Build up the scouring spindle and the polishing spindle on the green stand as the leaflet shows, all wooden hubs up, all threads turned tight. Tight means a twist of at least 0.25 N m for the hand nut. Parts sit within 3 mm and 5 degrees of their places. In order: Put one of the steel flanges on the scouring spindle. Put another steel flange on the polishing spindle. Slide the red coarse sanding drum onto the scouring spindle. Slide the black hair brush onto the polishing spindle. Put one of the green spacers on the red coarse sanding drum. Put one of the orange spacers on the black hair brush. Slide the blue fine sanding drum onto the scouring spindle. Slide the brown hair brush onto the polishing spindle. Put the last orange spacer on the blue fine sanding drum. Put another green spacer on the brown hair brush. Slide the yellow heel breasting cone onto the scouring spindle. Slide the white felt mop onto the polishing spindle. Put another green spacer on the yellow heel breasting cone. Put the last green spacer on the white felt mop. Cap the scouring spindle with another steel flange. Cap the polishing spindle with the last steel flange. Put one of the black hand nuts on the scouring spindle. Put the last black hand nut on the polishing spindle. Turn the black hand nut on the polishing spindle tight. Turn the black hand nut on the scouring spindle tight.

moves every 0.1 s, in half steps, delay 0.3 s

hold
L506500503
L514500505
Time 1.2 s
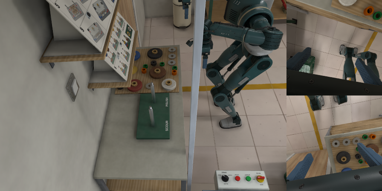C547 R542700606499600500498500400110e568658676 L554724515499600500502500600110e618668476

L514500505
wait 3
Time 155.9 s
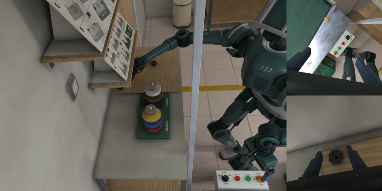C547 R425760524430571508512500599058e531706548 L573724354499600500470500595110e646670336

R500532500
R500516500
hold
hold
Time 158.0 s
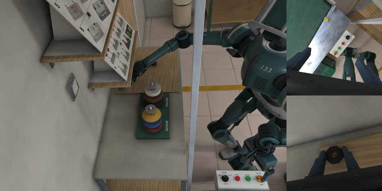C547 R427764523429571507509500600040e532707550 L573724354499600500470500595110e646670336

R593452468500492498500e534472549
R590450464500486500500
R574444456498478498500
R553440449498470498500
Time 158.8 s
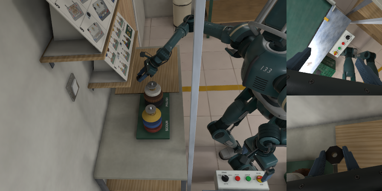C547 R461739509429571495492500600040e546697572 L573724354499600500470500595110e646670336

R502458406500462500500e469484463
R509462398500464500500e468480457
R516464393500464500500
R520468391500464500500
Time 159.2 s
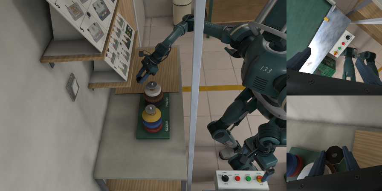C547 R462729493434571474464500593040e542694568 L573724354499600500470500595110e646670336

R524468392498464500500
R528472392498464500500
R534482395500468500500
R537494401500474502500e479492448
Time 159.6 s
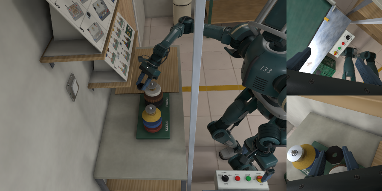C547 R465721470444571458440500580040e535691557 L573724354499600500470500595110e646670336

R533510427498484502500
R524518454498494500500
R512514477
R505506492
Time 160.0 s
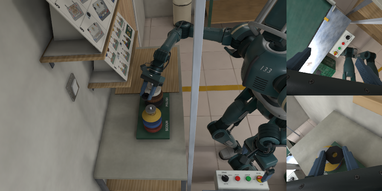C547 R473718447455571446422500563040e529689545 L573724354499600500470500595110e646670336

hold
hold
R500504500
R498508498
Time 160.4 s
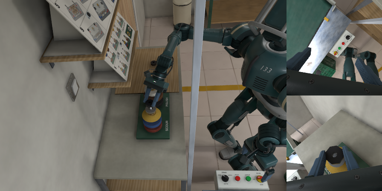C547 R476720441457571444421500561040e528690541 L573724354500600500470500595110e646670336

R498510498
R500510498
R502512500
R500512500
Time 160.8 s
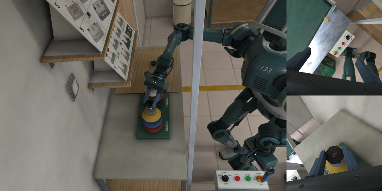C547 R476721441457571444421500561040e528690541 L573724354499600500470500595110e646670336

R500512500
R500510500502500500518
R500508500
R500502502500500500500
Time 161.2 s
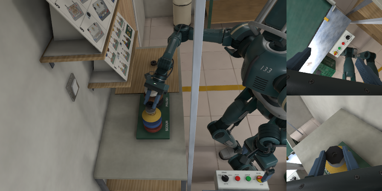C547 R476724440457571444421500561040e528692541 L573724354499600500470500595110e646670336

hold
hold
hold
R509486517
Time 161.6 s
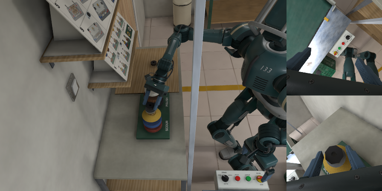C547 R476725440457571444421500561058e528692541 L573724354499600500470500595110e646670336

R519472538
R526466565
R530470587500502500500
R523482600500506500500
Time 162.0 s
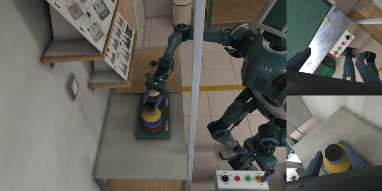C547 R477723443457571444421500561058e528692542 L573724354499600500470500595110e646670336

R516496608500508498500
R508508611500512498500e559500580
R500514610500516500500
R496520610500518500500
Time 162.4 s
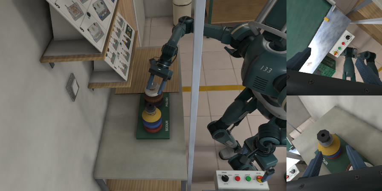C547 R482718462455571445423500563058e536691558 L573724354499600500470500595110e646670336

R492524610500520500500
R490528610500522498500
R490530608500524498500
R492534608502524500500
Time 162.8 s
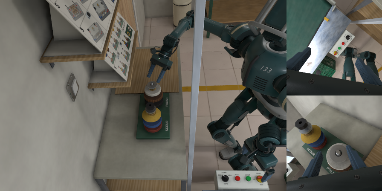C547 R482722487449570451431500572058e549692575 L573724354499600500470500595110e646670336

R494534608502524500500
R496536608500526500500
R498538608500528500500
R503538607500528500500
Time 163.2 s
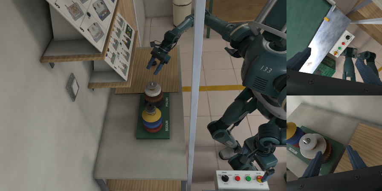C547 R480728510441571461445500583058e563694585 L573724354499600500470500595110e646670336

R504538607502528500500
R506540607502526500500
R506540607500524500500
R504538607500522500500
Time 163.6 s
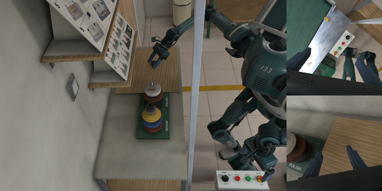C547 R480737534434571474463500593058e576695591 L573724354499600500470500595110e646670336

R505540605500520500500e534500507 Le500498500
R505550597500516500500
R502556587500512500500
R503556558
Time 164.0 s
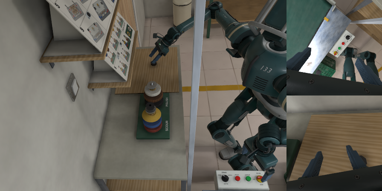C547 R481745558431571486480500598058e586693594 L573724354499600500470500595110e646670336

R501546530502502500500
R501528510
R500508502
R500500500
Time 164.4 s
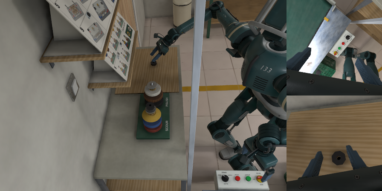C547 R481757573430571491487500599058e589693595 L573724355499600500470500595110e646670336

hold
R500504500
R500522498
R500540498
R498542498
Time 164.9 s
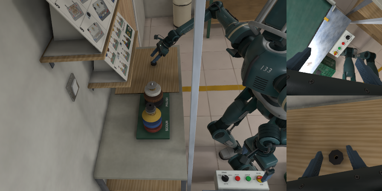C547 R481759574430571491487500599058e588693594 L573724354499600500470500595110e646670336

R500532500
R500518500
hold
hold
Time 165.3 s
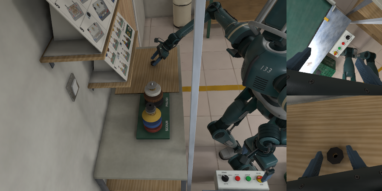C547 R481766574430571491487500599058e585694594 L573724354499600500470500595110e646670336

R500500500500500500460
R500500500500500500460
R500500500500502500460
R500500500500500500460
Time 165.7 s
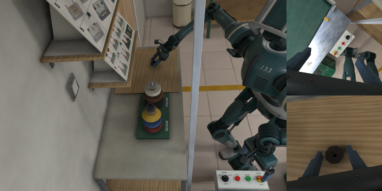C547 R481768574430571491487500599058e584694594 L573724354499600500470500595110e646670336

R500500500500500500490
R500500500500500500490
R500500500500500500490
hold
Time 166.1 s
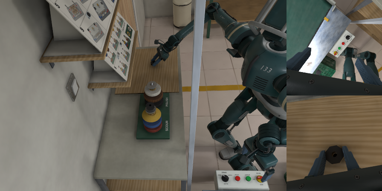C547 R481768573430571491487500599040e584694594 L573724354499600500470500595110e646670336

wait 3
R501478490
R500456478
R498438454
R496432429498498500500
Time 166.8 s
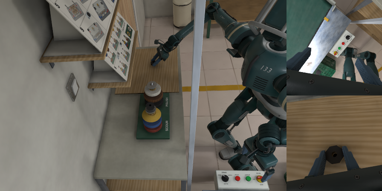C547 R481768574430571491487500599040e584694594 L573724354499600500470500595110e646670336

R494434415500496500500
R494440409500492500500
R495444403498488500500
R497446403498482500500
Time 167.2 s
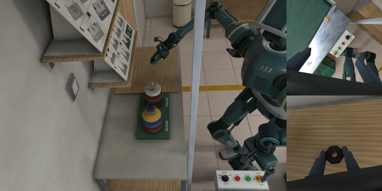C547 R481756564430571491487500599040e586693594 L573724354499600500470500595110e646670336

R497446401500478500500
R497446401500474500500
R497442403500474500500
R496438407500478500500
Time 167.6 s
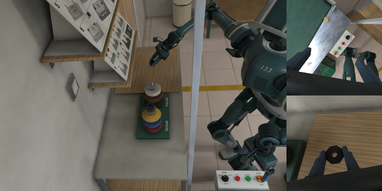C547 R480744544431571485478500598040e581694593 L573724354499600500470500595110e646670336

R496436407500482500500e444492475
R496438407498484500500e440486471 Le500494500
R496444407498488500500e437484462
R496452405500492500500e432488456
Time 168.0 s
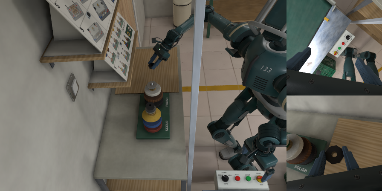C547 R480731523435571473461500592040e571695589 L573724354499600500470500595110e646670336

R497472401500494500500e430484448
R497496403
R497512423
R499520448
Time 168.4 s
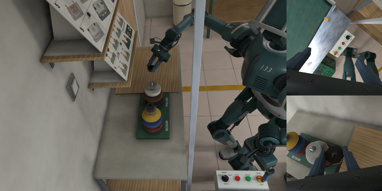C547 R480718502438571467453500588040e557691581 L573724355499600500470500595110e646669336

R498516474
hold
hold
hold
